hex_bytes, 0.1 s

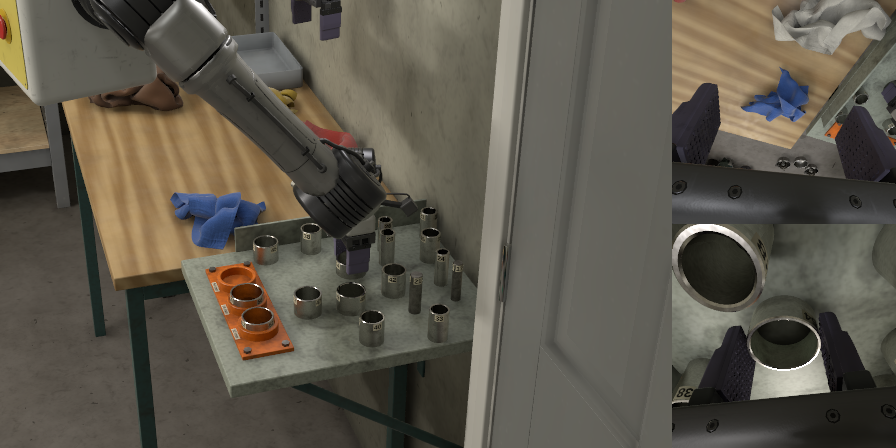R 35 1026 1670, 0 100 0, 33 0 -94, 53. L -33 728 2023, 0 100 0, 51 0 -86, 94. Camera 1057, 0 50 87, 100 -1 0

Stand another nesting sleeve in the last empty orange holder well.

7FF8007B58008008008C5800800800800800800000
